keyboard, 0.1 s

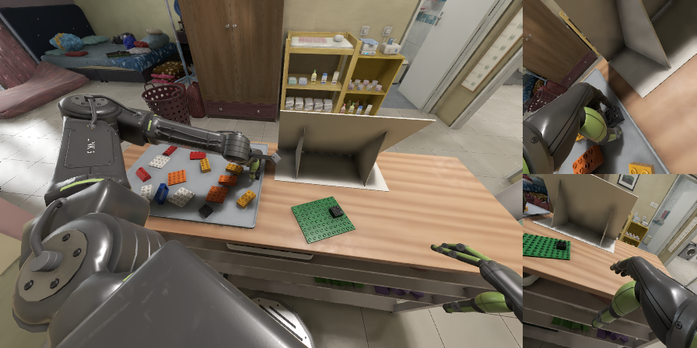R 405 437 97, -24 91 34, 24 -28 93, 96, tips 15 -12 123, 21 106 124, 4 106 125, -13 107 122, -28 104 102. L -22 479 453, 0 100 0, -28 0 -96, 27, tips 15 -18 124, 15 -76 126, 6 -43 74, -10 -40 66, -21 -39 60. Base. Head 33 47. Camera 509, 0 73 68, 100 0 0

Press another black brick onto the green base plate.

-
